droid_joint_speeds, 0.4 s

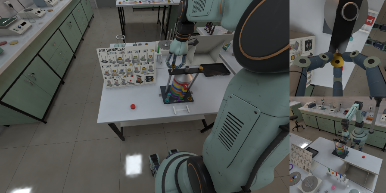R joints 8 12 90 2 70 -166, 470 -63 293, 1 1 -100, -92 38 0, 20, tips 0 -18 146, 15 9 146, -16 9 146. Torso joints 271. Base. Head -12 56. Camera 42 195 679, 55 -12 -83, -21 -98 0

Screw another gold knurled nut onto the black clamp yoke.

[0.00, 0.04, 0.10, 0.00, -0.15, 0.00, 0.97, 0.000, 0.000, 0.000, 0.000, 0.000, 0.000, 0.000, 0.000, 0.000, 0.000, 0.000, 0.000, 0.000, 0.00, 0.00]
